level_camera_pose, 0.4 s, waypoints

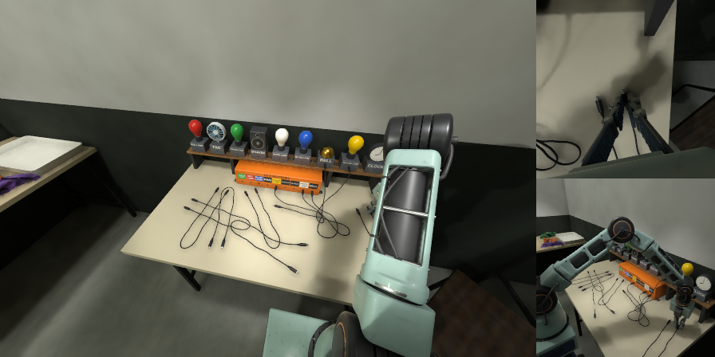R 477 671 502, -1 99 17, 100 0 6, 10. Base. Camera 1513, 0 68 73, 100 0 0
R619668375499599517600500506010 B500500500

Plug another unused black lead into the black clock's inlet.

R619637384501598517600500490000
